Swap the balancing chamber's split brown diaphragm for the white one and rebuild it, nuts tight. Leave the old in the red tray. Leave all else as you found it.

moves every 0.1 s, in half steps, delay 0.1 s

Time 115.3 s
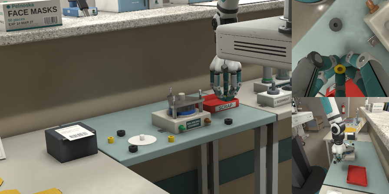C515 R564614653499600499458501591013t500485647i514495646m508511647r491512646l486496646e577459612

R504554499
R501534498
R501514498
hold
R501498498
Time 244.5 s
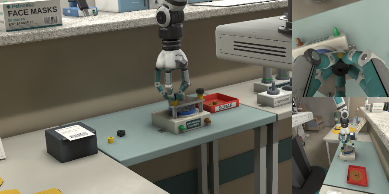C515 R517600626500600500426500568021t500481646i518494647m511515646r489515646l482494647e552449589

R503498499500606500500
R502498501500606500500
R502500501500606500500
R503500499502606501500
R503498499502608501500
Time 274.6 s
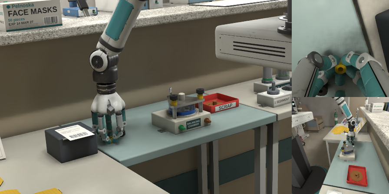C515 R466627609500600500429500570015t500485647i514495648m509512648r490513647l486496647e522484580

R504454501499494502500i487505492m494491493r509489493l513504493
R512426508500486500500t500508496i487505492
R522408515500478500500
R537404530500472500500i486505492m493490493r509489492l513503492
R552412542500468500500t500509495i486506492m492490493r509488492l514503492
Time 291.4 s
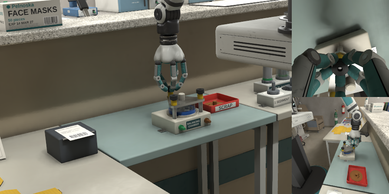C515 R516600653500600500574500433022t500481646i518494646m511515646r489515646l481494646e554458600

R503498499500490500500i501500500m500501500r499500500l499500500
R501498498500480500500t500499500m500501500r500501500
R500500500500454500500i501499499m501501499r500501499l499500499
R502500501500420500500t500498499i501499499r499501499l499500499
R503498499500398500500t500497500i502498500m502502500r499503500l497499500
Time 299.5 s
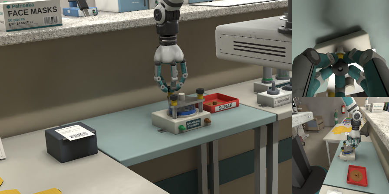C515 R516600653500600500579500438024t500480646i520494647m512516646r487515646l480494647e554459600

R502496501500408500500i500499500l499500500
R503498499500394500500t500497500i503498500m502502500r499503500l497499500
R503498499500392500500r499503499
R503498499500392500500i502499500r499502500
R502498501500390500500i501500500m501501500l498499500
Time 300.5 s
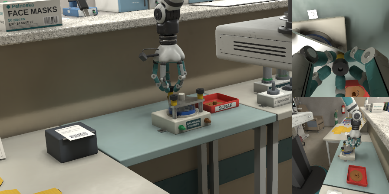C515 R516600653500600500546500589032t500476646i523493647m514519646r486519646l477492647e554458600

R503498499500390500500
R502498501500392500500
R502498501500392500500
R503498499500392500500
R503498499500390500500
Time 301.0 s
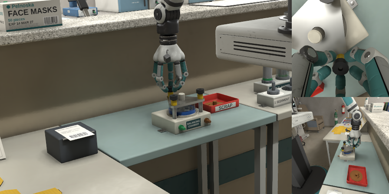C515 R516600653500600500442500581033t500475647i523493647m514519646r486520646l476492647e554458600

R503498499500390500500
R503498499500392500500
R503500499500392500500
R502498501500390500500
R502498501500390500500
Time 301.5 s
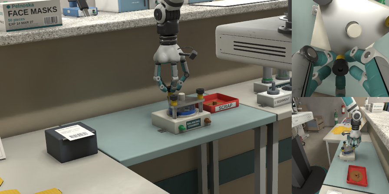C515 R516600653500600500400500505033t500475647i523493647m514519646r486520646l476492647e554458600

R503498499500392500500
R503498499500392500500
R503498499500392500500
R503498499500392500500
R503498499500390500500
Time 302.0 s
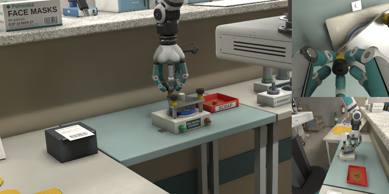C515 R516600653500600500451500413033t500475647i523493647m514519646r486520646l476492647e554458600

R503498499499390502500
R502498501499398502500
R502498501500436500500
hold
R503498499
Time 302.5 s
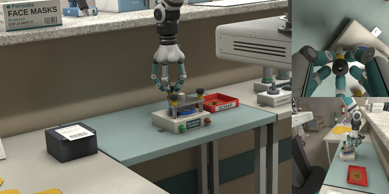C515 R516600653500600500527500404033t500475647i523493647m514519646r486520646l476492647e554459600

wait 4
R503500499
hold
hold
R502498501
hold
Rt500503500i496501500m498498500r502498500l504501500
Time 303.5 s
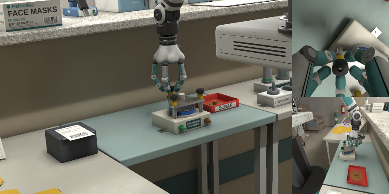C515 R516600653500600500527500404033t500475647i523493647m514519646r486520646l476492647e554459600

Rt500505500i494502500m497496500r502496500l505502500
R503498499500506500500r502496500l505502500
R503498499500512500500t500505500i494502499m497496500r503496500l506502499
R503498499500536500500t500505500i499500499m497496500r500500499l501500500
R503498499500570500500t500501499i496501498m499499499r501498499l503501498
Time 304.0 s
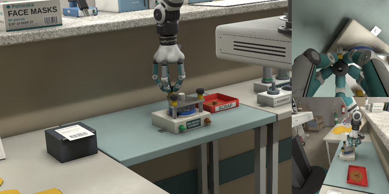C515 R516600653500600500520500402024t500480647i519494648m512516647r488517647l481494647e554459600

R503498499500596500500t500504497i491503495m496495496r504494496l508502496
R503498499502604501500t500507496i487505494m493492494r507490495l512503494
R503498499502604501500t500509496i486506493m492490494r507489494l514503493
R503498499500604500500t500508496
R502498501500604500500
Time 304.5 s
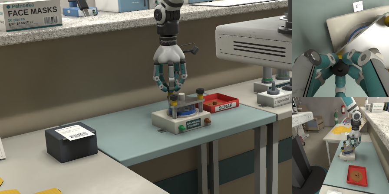C515 R516600653500600500437500422022t500482646i518494647m511515646r488516646l481495647e554459600

R502498501500604500500m493491494r507490494
R502498501500604500500
R502498501500606500500
R502498501502606501500
R502498501502604501500
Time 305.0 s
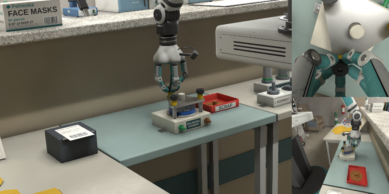C515 R516600653501600500400501507022t500482646i518494647m511515646r488516646l482495647e554459600

R502498501499604502500
R502498501499604502500
R502498501500604500500
R502498501500606500500
R504498501500608500500
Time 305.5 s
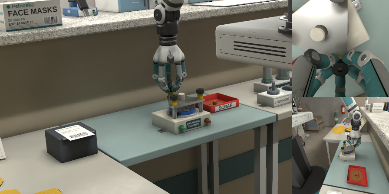C515 R516600653500600500448500586022t500481646i518494647m511515646r488516646l482495647e554459601

R504498499500610500500
R504498499500610500500
R504498499500610500500i487507493m492492494r507491495l513502494
R504498499500610500500
R503498499500610500500
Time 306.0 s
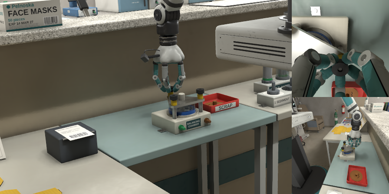C515 R516600653500600500545500589022t500481646i518494647m511515646r488516646l482494647e554459601

R504498499500610500500
R504498499500610500500
R503498499500610500500
R503498499500610500500
R503498499500610500500
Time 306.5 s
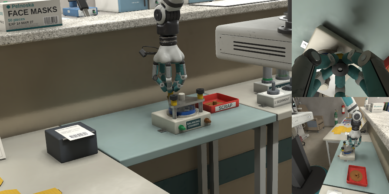C515 R516600653500600500600500509022t500482646i518494647m511515646r488516646l482494647e554459601

R503498499500608500500
R503498499500606500500
R503498499500574500500
R503498499500532500500
hold
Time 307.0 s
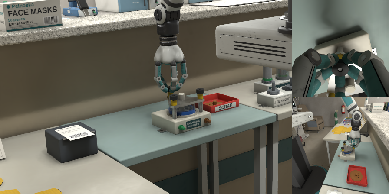C515 R516600653500600500574500433022t500482646i518494647m511515646r488516646l482494647e554459601

hold
R503498499500498500500t500506497i489505494m494492495r507492495l512501494
R503498499500496500500t500503499i495502498m497497498r503497498l505501498
R503498499500486500500t500499500i501500500m500501500r500501500l499500500
R503498499500472500500
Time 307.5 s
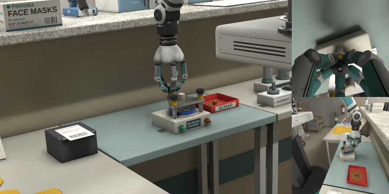C515 R516600653500600500575500434023t500481647i518494647m511515646r488516647l481494647e554459601

R503498499500440500500m501500500r500501500l499500500
R503498499500412500500t500499500i501500500m501500500r500501500
R503498499500398500500t500498500i502499500m502502500r499502500l498500500
R503498499500394500500t500496499i503498499m503503499r498503499l497499499
R503498499500394500500i503499500m503503499r499502500l497499500
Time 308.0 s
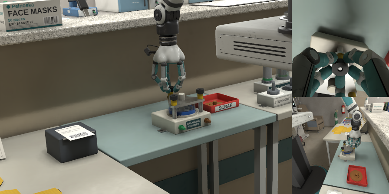C515 R516600653500600500600500497028t500478647i521494648m512518647r487518647l479493647e554459600

R502498501499394502500t500498500i503499500m501502500r499501500
R502498501499394502500
R502498501500396500500m500500501l499500500
R503498499500396500500i500500499
R503498499500394500500
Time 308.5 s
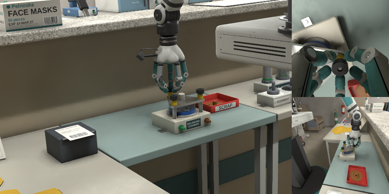C515 R516600653500600500559500581033t500476646i524492647m514520647r485519647l477493647e554459601

R503498499500394500500
R503498499500394500500
R503498499500394500500
R502498501500396500500
R502498501500396500500
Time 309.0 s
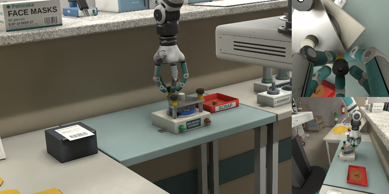C515 R516600653500600500466500594033t500476646i523492646m514520647r485519647l476493647e554459600

R503498499500394500500
R503498499500394500500
R503498499500394500500
R502498501500396500500
R503498499500396500500
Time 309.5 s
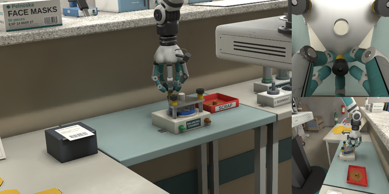C515 R516600653500600500406500535033t500476646i523492646m514520647r485519647l476493647e554459600

R503498499500394500500
R503498499500394500500
R502498501500394500500
R502498501500394500500
R503498499500396500500
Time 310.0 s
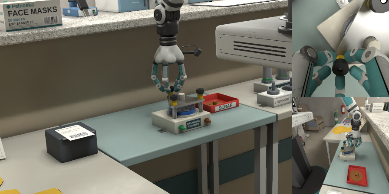C515 R516600653500600500424500435033t500476646i523492646m514520647r485519647l476493647e554459600

R503498499500396500500
R503498499500396500500
R503498499500424500500
R503498499500466500500
hold
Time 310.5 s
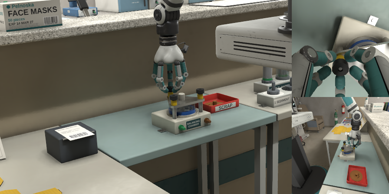C515 R516600653500600500493500400033t500476646i523492646m514520647r485519647l476493647e554459600

hold
Rt500502500i498501500m498498500r502498500l503501500
R502498501499504502500t500505500i496501500m497496500r503496500l506502500
R502498501500510500500m497496500r503496500
R504498499500522500500t500505500i496501500m497495500r503496500l506502500
R503498499500554500500t500505500i496502500m500499499r503496500l502500499
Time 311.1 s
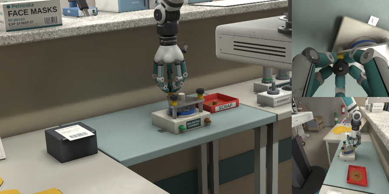C515 R516600653500600500493500400026t500479647i520493646m512517647r487517647l480494647e554459601

R503498499500588500500t500500499i496502500m500500499r500500499l501500499
R503500499500604500500t500503498i497501498m496495497r503496497l506501497
R503500499500606500500t500509495i489503494m490488493r507489493l514504493
R503498499500606500500t500515493i483506489m486482489r512483489l521506489
R503498499500606500500t500516492i480507488m485481487r513481488l522507487
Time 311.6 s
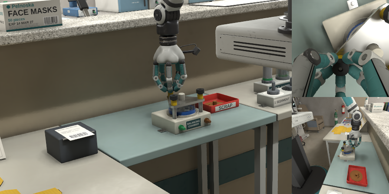C515 R516600653500600500427500432023t500480646i518494646m512516647r489516646l482494647e554459601

R503498499500606500500m486481487r512482488
R503498499500606500500l521508487
R503498499500606500500m487481487
R503498499500606500500
R503498499500606500500
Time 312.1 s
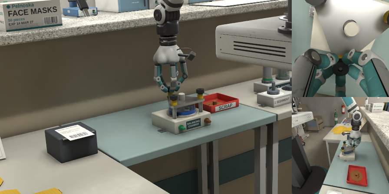C515 R516600653500600500402500522021t500481646i518494646m511515647r490515646l483494647e554459601

R503498499500606500500
R503498499500606500500
R503498499500606500500
R503498499500606500500
R503498499502608501500
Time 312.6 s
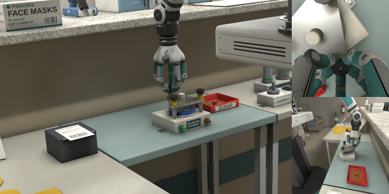C515 R516601653500600500463500593021t500481646i518494646m512515647r490515646l483495647e554459601

R503498499502608501500
R502498501500606500500i481508487r509481488l520506488
R502498501500606500500t500516491i481510487m484483487r507479488l520504488
R502498501500606500500i482513488m482486488r504478488l521501489
R502496501500608500500i484515488r503477488l522499488
